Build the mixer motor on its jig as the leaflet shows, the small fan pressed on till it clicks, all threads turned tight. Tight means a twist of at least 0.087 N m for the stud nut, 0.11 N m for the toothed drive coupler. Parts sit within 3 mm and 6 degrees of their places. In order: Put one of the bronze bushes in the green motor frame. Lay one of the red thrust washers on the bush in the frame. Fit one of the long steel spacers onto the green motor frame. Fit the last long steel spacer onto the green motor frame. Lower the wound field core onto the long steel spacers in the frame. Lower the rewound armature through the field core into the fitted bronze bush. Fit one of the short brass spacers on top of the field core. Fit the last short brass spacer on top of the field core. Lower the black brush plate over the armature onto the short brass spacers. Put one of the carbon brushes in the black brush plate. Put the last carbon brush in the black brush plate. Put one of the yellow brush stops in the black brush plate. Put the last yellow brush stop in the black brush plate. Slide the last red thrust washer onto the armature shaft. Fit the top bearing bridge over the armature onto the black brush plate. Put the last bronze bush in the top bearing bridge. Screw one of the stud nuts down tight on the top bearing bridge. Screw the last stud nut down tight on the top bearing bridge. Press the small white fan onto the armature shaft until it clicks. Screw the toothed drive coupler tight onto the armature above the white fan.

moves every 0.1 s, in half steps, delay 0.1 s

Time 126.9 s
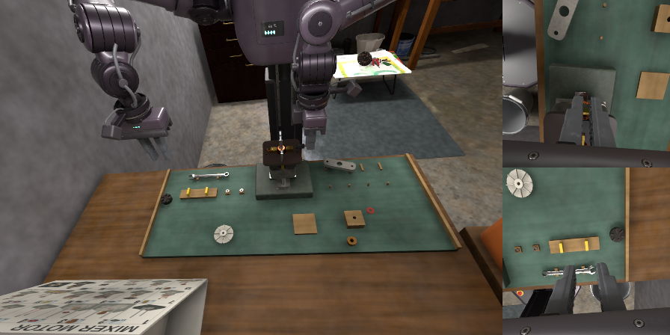C547 R431599360500600500400500504022e401512425 L525612372500600500496500400007e593515382

hold
hold
hold
L496504502498502500500
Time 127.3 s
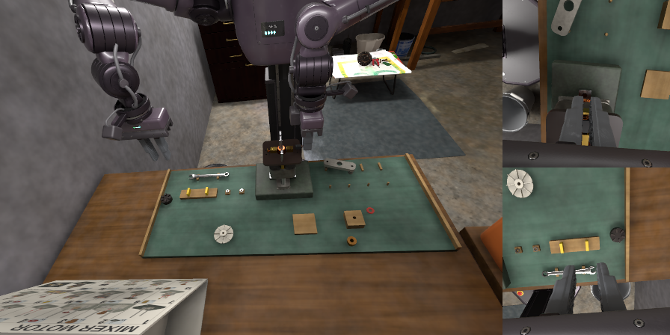C547 R432599360500600500400500504022e401512425 L525613372500600500496500400007e593516382

L492510502498504498500
L490508502
L488502500
hold
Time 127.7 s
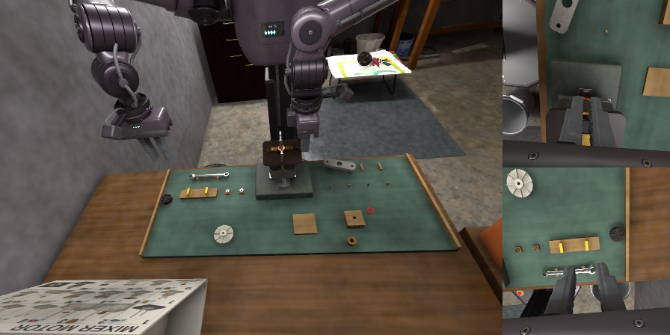C547 R432599360500600500400500504022e401512425 L523615372501600500495500400007e590517381

hold
hold
hold
L494498502
